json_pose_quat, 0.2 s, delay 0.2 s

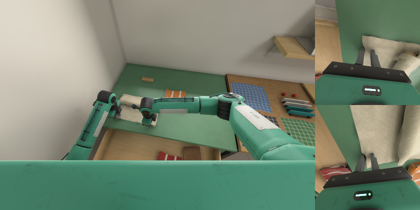R 478 51 793, 4 -1 -100, 97 -25 4, 19. L 529 267 793, 4 -1 -100, 97 -23 4, 19. Base. Head 0 55. Camera 126 1 1505, 57 0 -82, 0 -100 0
{"right": {"position": [0.478, 0.051, 0.793], "rotation": [0.016, 0.791, 0.611, 0.011], "gripper": 0.019}, "left": {"position": [0.529, 0.267, 0.793], "rotation": [0.016, 0.783, 0.621, 0.011], "gripper": 0.019}, "base": [0.000, 0.000, 0.000], "head": [0.000, 0.961]}

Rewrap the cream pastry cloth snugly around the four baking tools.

{"right": {"position": [0.482, 0.050, 0.791], "rotation": [0.017, 0.791, 0.611, 0.011], "gripper": 0.013}, "left": {"position": [0.532, 0.266, 0.791], "rotation": [0.015, 0.783, 0.621, 0.010], "gripper": 0.013}}
